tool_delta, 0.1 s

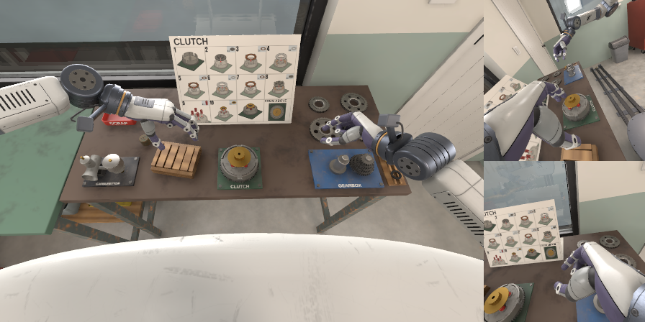R 229 488 346, -68 71 20, 29 0 96, 14, tips 15 26 124, 15 68 126, 6 43 74, -10 40 66, -21 39 59. L -168 478 318, 31 93 -18, -94 27 -19, 81, tips 15 1 124, 24 -95 125, 6 -94 125, -10 -40 66, -21 -39 60. Base. Head -1 62. Camera 691, 0 88 47, 100 0 0

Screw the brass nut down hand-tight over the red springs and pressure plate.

done
